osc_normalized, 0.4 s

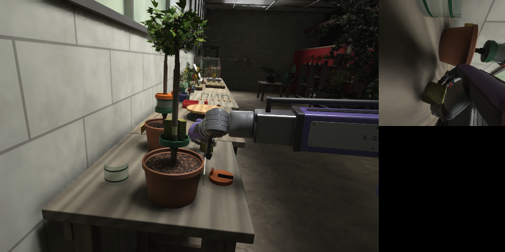R 666 -162 886, -22 -78 -59, 96 -27 0, 45, tips 15 14 122, 24 74 123, 6 74 123, -9 31 78, -18 32 70. Base. Camera 507 596 1180, 27 -92 -29, -95 -30 5

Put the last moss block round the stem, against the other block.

[0.000, 0.000, 0.000, 0.000, 0.000, 0.000, 0.40, 0.006, 0.091, -0.013, -0.005, -0.017, -0.006, 0.000, -0.050, -0.008, 0.000, -0.006, -0.023, 0.006, -0.004, -0.025, 0.000, 0.000, 0.000]
